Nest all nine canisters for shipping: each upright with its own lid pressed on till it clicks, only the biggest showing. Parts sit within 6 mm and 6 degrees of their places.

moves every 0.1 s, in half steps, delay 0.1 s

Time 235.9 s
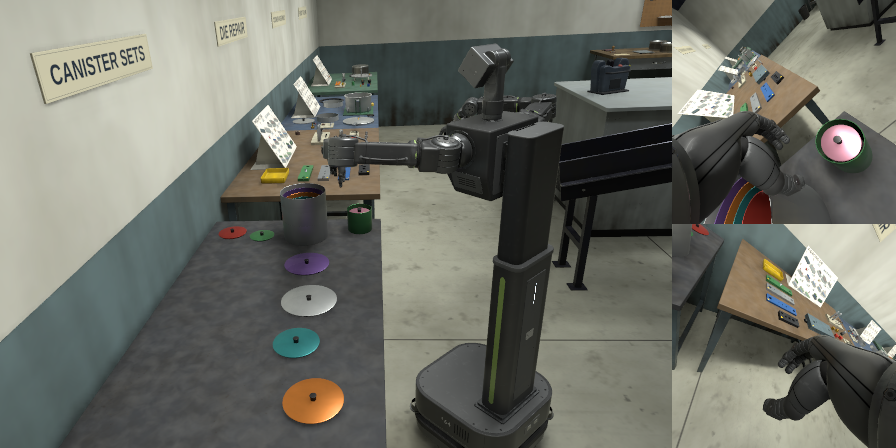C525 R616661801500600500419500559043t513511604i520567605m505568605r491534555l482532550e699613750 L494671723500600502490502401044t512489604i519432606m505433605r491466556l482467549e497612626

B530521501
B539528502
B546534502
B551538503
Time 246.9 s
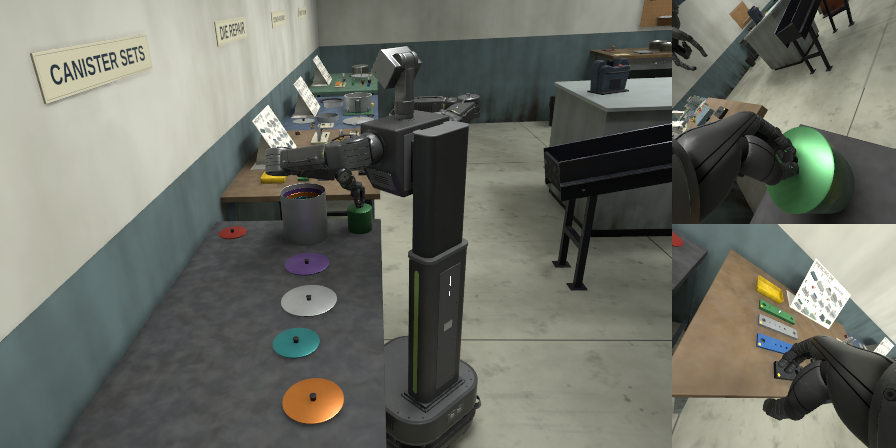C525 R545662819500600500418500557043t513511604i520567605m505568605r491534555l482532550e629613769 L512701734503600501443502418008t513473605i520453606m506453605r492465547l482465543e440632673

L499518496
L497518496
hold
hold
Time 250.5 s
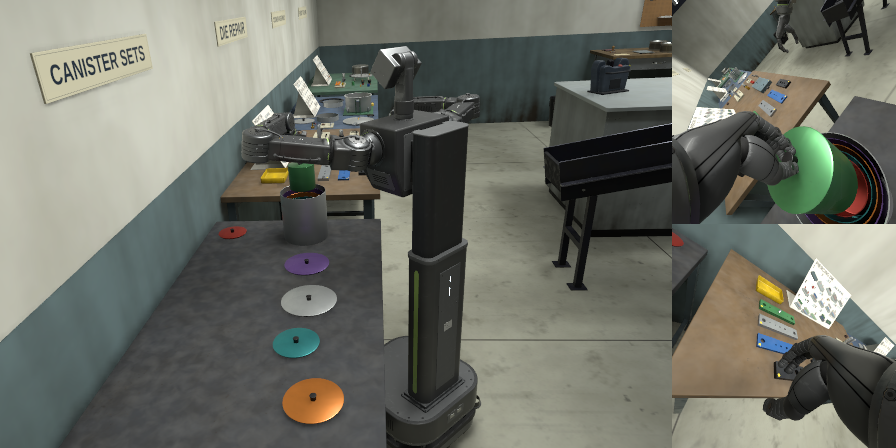C525 R545662819500600500418500557043t513511604i520567605m505568605r491534555l482532550e629613769 L455647724500600500466500406007t513473605i520453606m506453605r492464547l482465543e431604629

hold
L502496498
hold
hold
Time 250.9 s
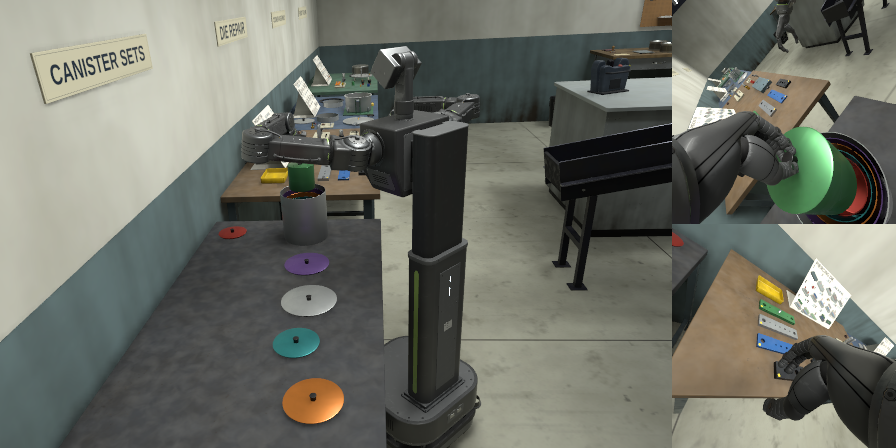C525 R545662819500600500418500557043t513511604i520567605m505568605r491534555l482532550e629613769 L455647723500600500466500406007t513473605i520453606m505453605r492464547l482465543e431605629

hold
hold
L499500504
L495508509
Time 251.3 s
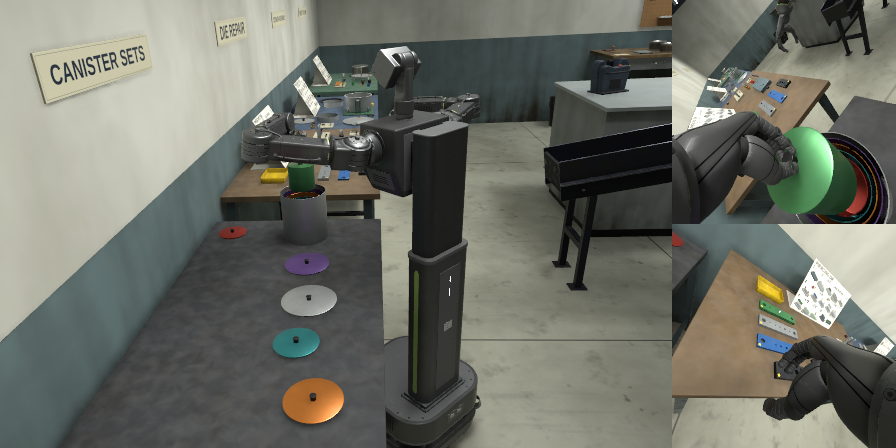C525 R545662819500600500418500557043t513511604i520567605m505568605r491534555l482532550e629613769 L455647724500600500466500406007t513473604i520453606m505453605r492464547l482465543e431605629

L496522511
L497540507
L500560500
L501574496
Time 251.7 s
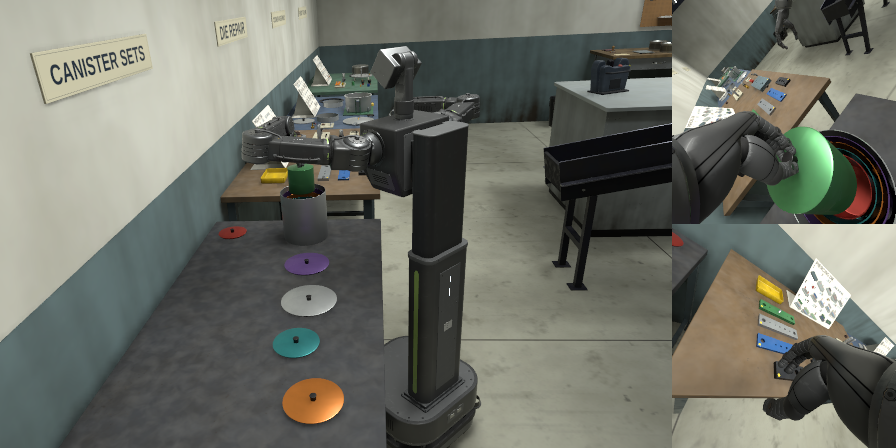C525 R545662819500600500418500557043t513511604i520567605m505568605r491534555l482532550e629613769 L454652725500600500466500406007t513473604i520453606m505453605r492464547l482465543e430606631

L501574496e497524507
L501568496e497522508
L502556498e497518508
L503548495e499514508
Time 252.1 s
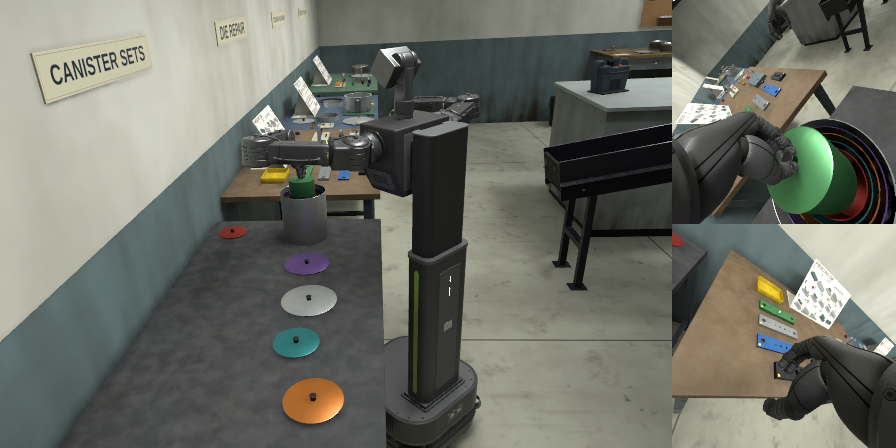C525 R545661819500600500418500557043t513511604i520567605m505568605r491534555l482532550e629613769 L454665725500600500466500406007t513473604i520453606m505453605r492464547l482465543e430610632

L503548493502500502500
L503554492504500501500
L503566492506500501500
L503578492506500501500
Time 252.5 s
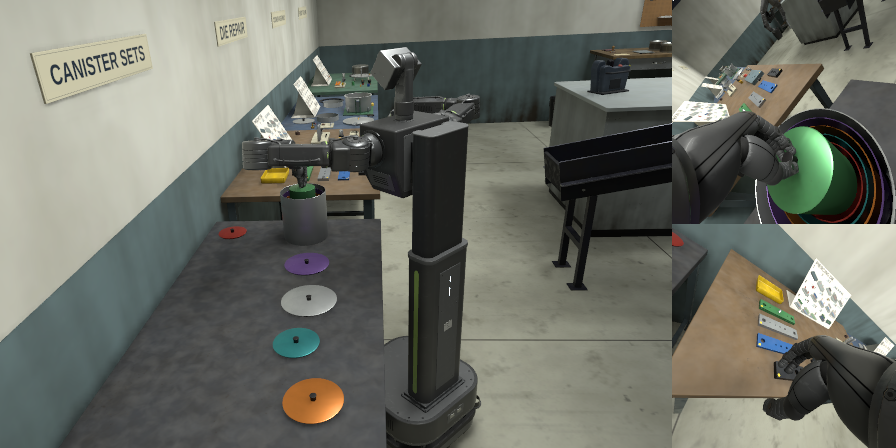C525 R545662819500600500418500557043t513511604i520567605m505568605r491534555l482532550e629613769 L455674725500600501466501406007t513473604i520453606m505453605r492464547l482465543e430613632

L503586492
L503586493504500501500
L503576493t501482493m499509494
L503562495
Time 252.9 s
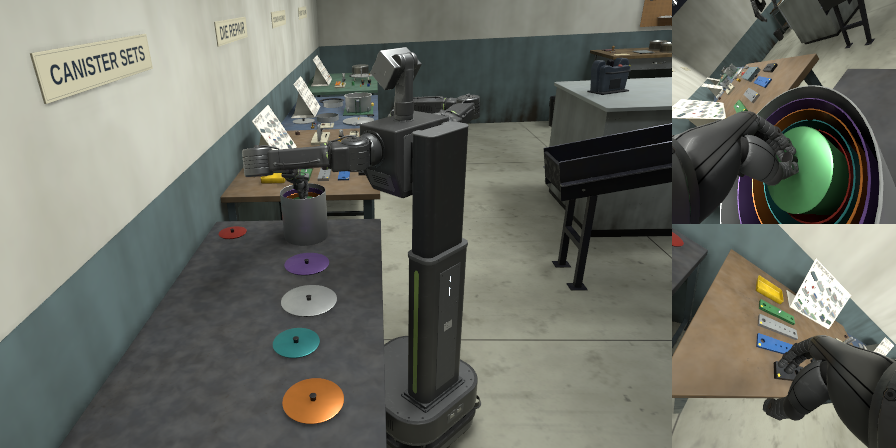C525 R545662819500600500418500557043t513511604i520567605m505568605r491534555l482532550e629613769 L455688724499600504466503406007t513473604i520453606m505453605r492464547l482465543e429619633

L503546495e500514516
L504530497e500508514
L504514497
L502504498
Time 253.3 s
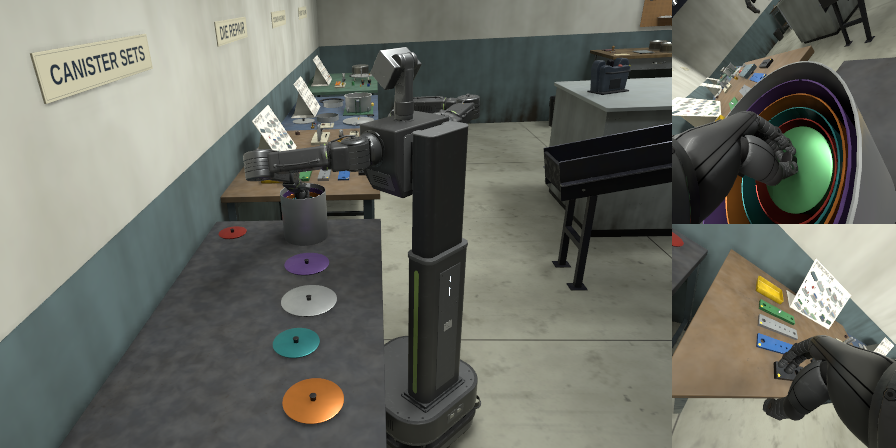C525 R545662819500600500418500557043t513511604i520567605m505568605r491534555l482532550e629613769 L455696724499600504466504406007t513472604i520453606m504453605r492464547l482465543e429623635

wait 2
L502500498t500491498i499505499m500505498
L502498498t500501500i500501500m500501500
Li500499500m500499500
L502496498t500502500i500498500m500498500
L502488498i500498499m500498499
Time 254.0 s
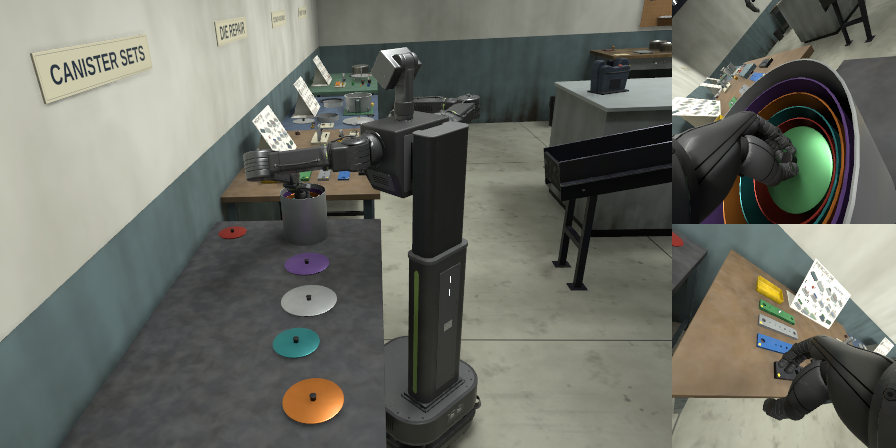C525 R545662819500600500418500557043t513511604i520567605m505568605r491534555l482532550e629613769 L455696724499600504466504406010t512474604i521452606m504451605r492464547l482465543e429623635

L501478496t500503500i500497500m500497500
L501460496t500508500i499490500m500491500r500500501l500501503
L499442496t500515499i500484499m501485499r500503503
L500414498t500513500i499484499m501485500r500502505l500502505
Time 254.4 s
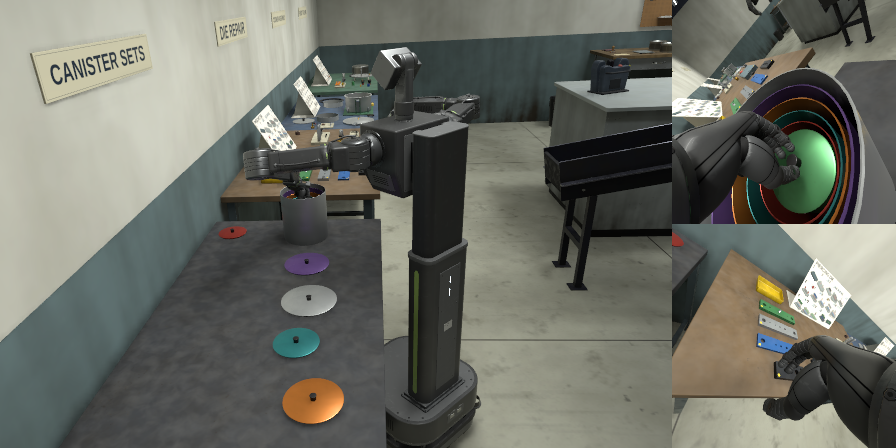C525 R545662819500600500418500557043t513511604i520567605m505568605r491534555l482532550e629613769 L455693724499600505466504406022t512479605i520445606m504445605r492464548l482466544e429622634

L498390498t500508500r500501503
L493384493500496498500t500502500i500496500r500500502l500500502e502456473
L480394485500490498500i500499500r500500502l501500501e505458465
L451424473500478498500l501500501
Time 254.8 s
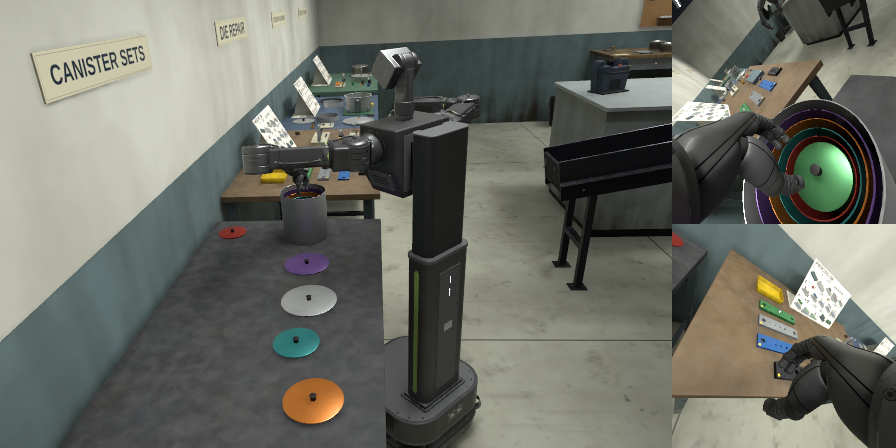C525 R545661819500600500418500557043t513511604i520567605m505568605r491534555l482532550e629613769 L454676724499600505467504406045t512489604i520432605m505432605r492466552l481467548e430616630

L423452459498468498500r500500502l501500502
L402470450498458498500r500500502
L391480443498454498500l500500501
L384486440498450498500e516498441
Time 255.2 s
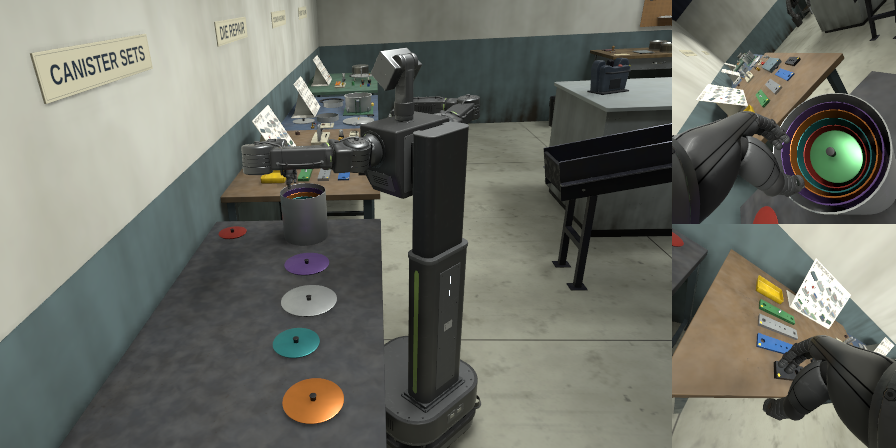C525 R545662819500600500418500557043t513511604i520567605m505568605r491534555l482532550e629614769 L442668718500600504484504401044t512489604i520432605m505432605r492466555l482467550e431613621

L384486438496450499500e516500443
L384486438496450501500e515498453
L384488440496450501500
L384488440496450501500
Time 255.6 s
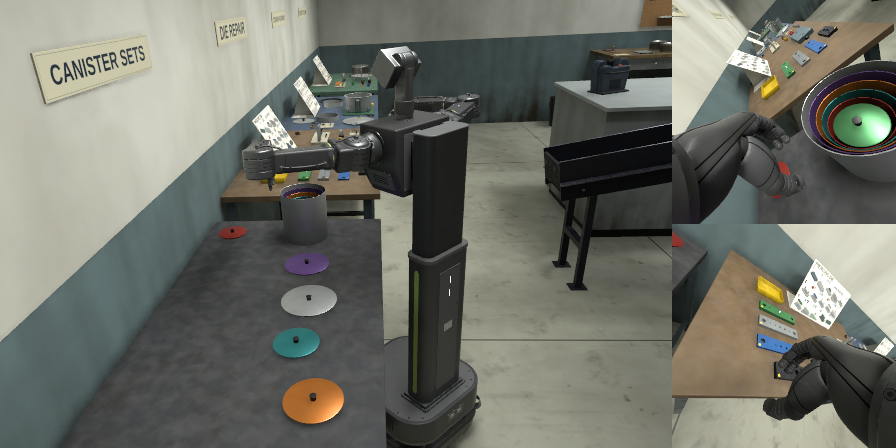C525 R545661818500600500418500557043t513511604i520567605m505568605r491534555l482532550e629613769 L424666708500600502512502401044t512489604i520432605m505432605r492466555l482467550e434613611

L388488442498452500500
L404488450498460500500
L423490461498468500500
L452494475498480500500
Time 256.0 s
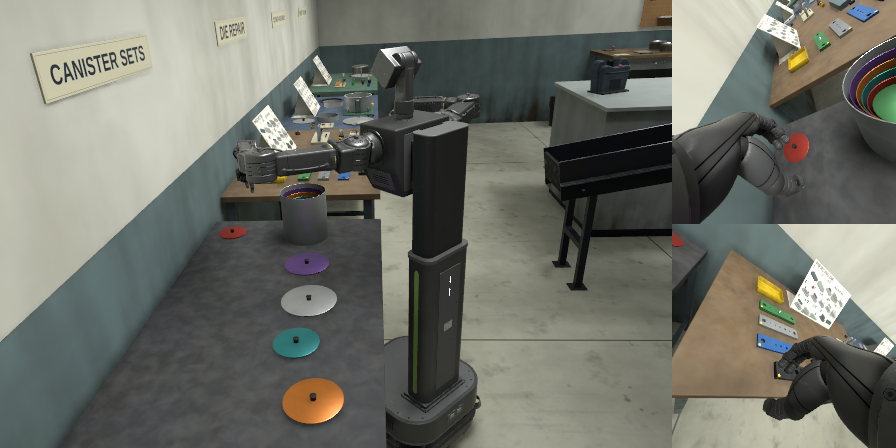C525 R545662818500600500418500557043t513511604i520567605m505568605r491534555l482532550e629613769 L406664700500600501536501407044t512489604i520432605m505432605r492466555l482467550e436614606

hold
hold
hold
hold
hold
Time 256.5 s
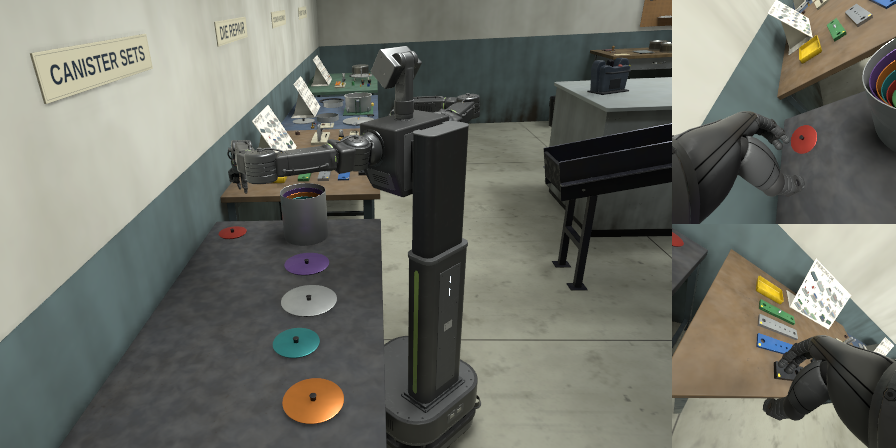C525 R545662819500600500418500557043t513511604i520567605m505568605r491534555l482532550e629612769 L401664697500600500542500409044t512489604i520432605m505432605r492466555l482467550e436614606

R502492498 L502492498
R502486498e498488502 L502486498e501486504
R502484498e498484502 L502482498e501480504
R502488498
hold
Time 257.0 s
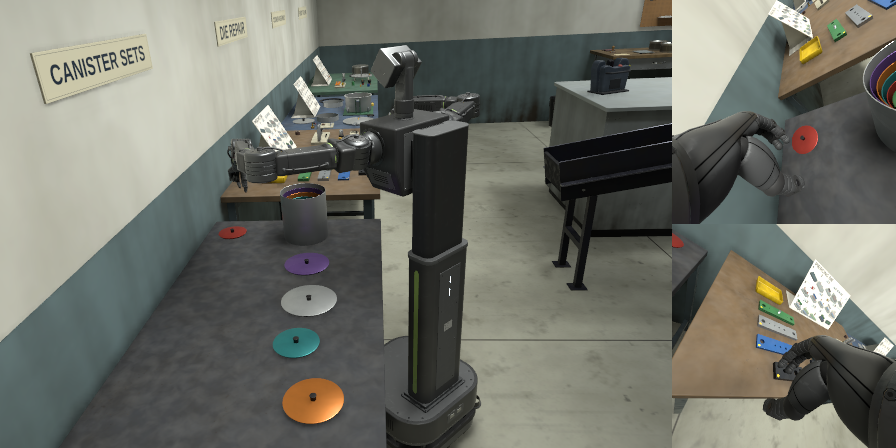C525 R545660818500600500418500557043t513511604i520567605m505568605r491534555l482532550e629611769 L401662697500600500542500409044t512489604i520432605m505432605r492466555l482467550e436613606

L502498500
hold
hold
hold
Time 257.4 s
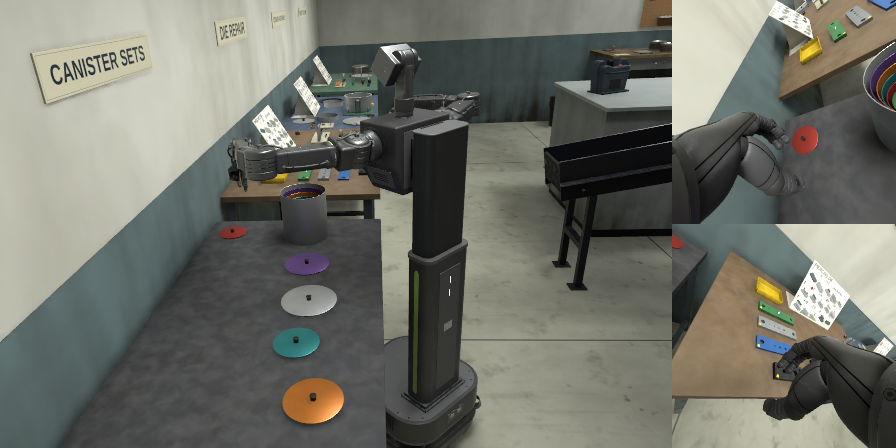C525 R545659818500600500418500557043t513511604i520567605m505568605r491534555l482532550e629611769 L401661698500600500542500409044t512489604i520432605m505432605r492466555l482467550e436612606

hold
B501500507
B502502520
B504503538
B505504553
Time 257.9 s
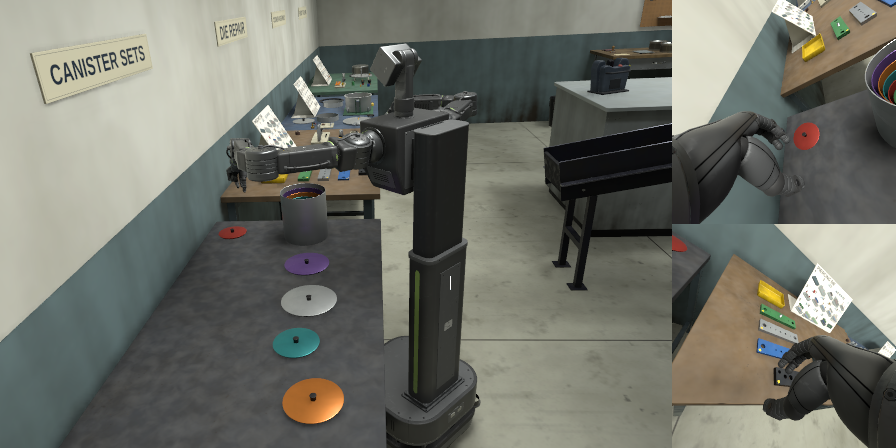C525 R539660818500600500416500554043t513511604i520567605m505568605r491534555l482532550e626611770 L400661692500600500545500411044t512489604i520432605m505432605r492466555l482467550e437612603

B506505564
B507506570
B507506573
B507505570
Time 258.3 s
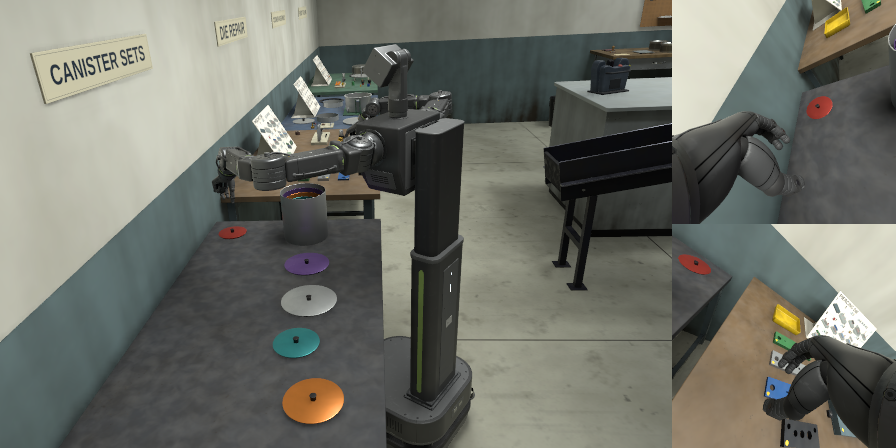C525 R506659812500600500408500538043t513511604i520567605m505568605r491534555l482532550e603611781 L392661663500600500561500421044t512489604i520432605m505432605r492466555l482467550e444612584

B506505563
B505504550
B503503535
B502501518
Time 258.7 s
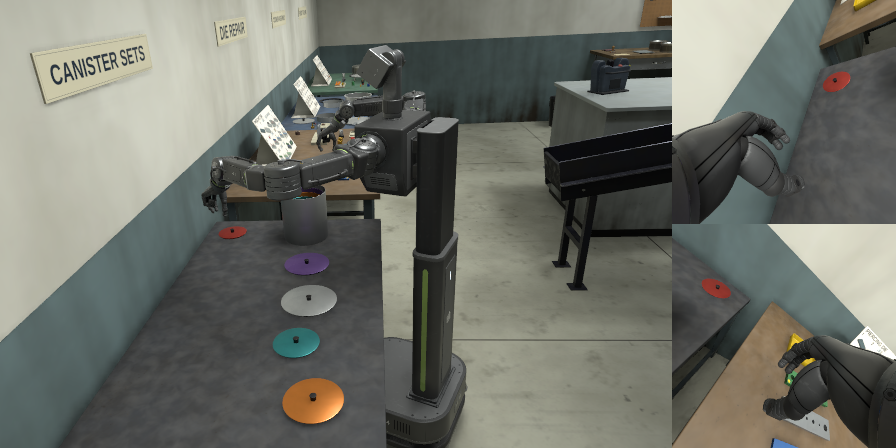C525 R478659802501600500403501522043t513511604i520567605m505568605r491534555l482532550e577611787 L391661636500600500573500432044t512489604i520432605m505432605r492466555l482467550e456612565

B504501512
B509502520
B517504536
B525506552
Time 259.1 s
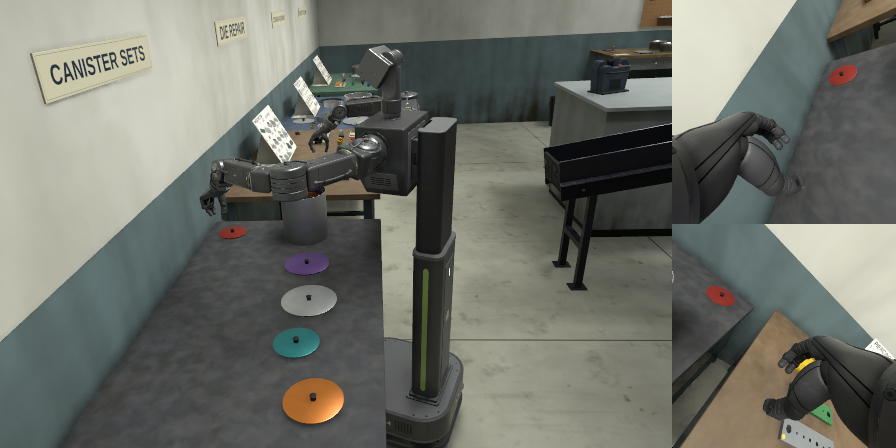C525 R469659799500600500401500517043t513511604i520567605m505568605r491534555l482532550e568611789 L391661628500600500577500436044t512489604i520432605m505432605r492466555l482467550e459612561

B531508564
B533509571
B534510573
B533509570
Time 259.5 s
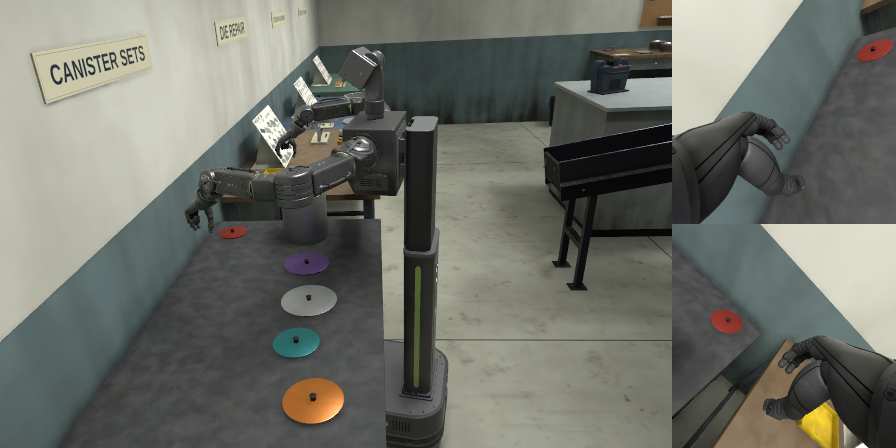C525 R431660784501600500400501499043t513511604i520567605m505568605r491534555l482532550e534610792 L385662602500600500587500451044t512489604i520432605m505432605r492466555l482467550e465612549

B529508563
B523506551
B516504535
B508502517
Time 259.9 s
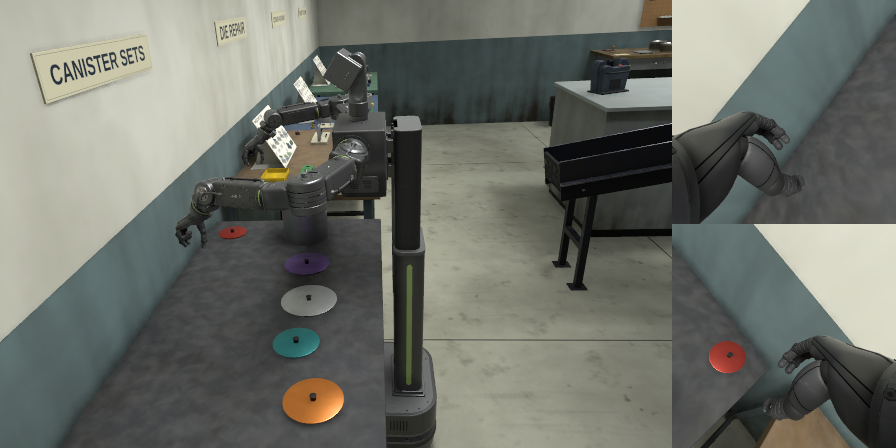C525 R400660764501600500402501482043t513511604i520567605m505568605r491534555l482532550e498611789 L385662577500600500594500466044t512489604i520432605m505432605r492466555l482467550e474612537

hold
hold
hold
hold
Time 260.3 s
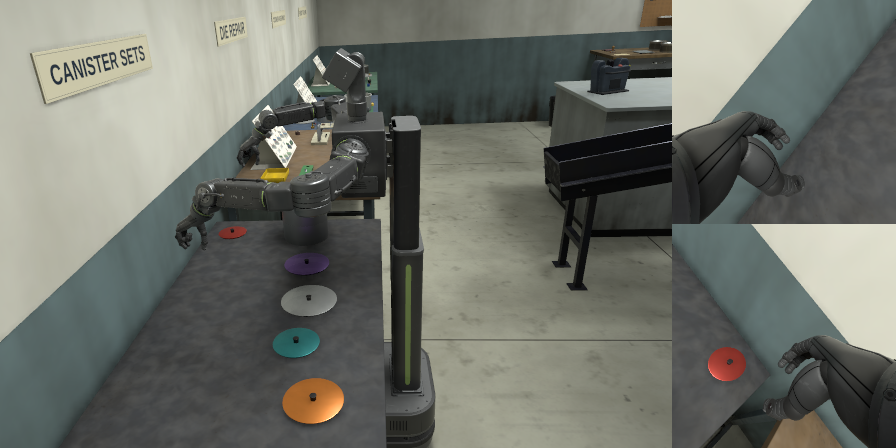C525 R399659762500600500402500481043t513511604i520567605m505568605r491534555l482532550e493611788 L386661575500600500595500468044t512489604i520432605m505432605r492466555l482467550e476612535

hold
hold
hold
hold
